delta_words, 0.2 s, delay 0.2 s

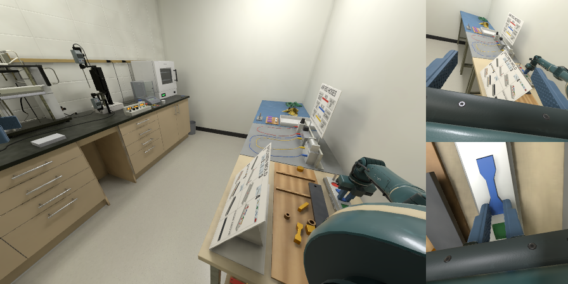R 612 551 453, 5 99 12, 93 0 -37, 19. L -300 80 184, 67 7 74, 74 -13 -66, 110. Base. Camera 598, 0 49 87, 100 0 0

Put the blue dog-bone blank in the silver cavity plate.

R right 0 tipaway 1 open 10 L right 0 B500500500
